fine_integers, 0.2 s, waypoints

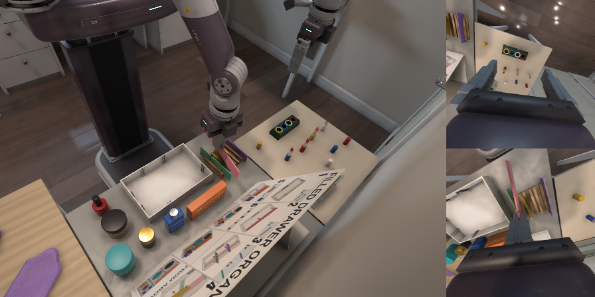R 489 30 103, 0 1 -100, 20 98 1, 2. L 485 340 248, 0 0 -100, -13 99 0, 94. Base. Camera 777 -300 645, -39 48 -79, 67 74 12
48941,2981,10319,3175,31237,102,180,48509,34028,24790,-2039,31317,63,9400,0,0,0

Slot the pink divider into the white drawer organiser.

48913,-176,10384,7768,30437,73,9,48524,34046,24780,-1879,31356,95,9400,-8,84,1
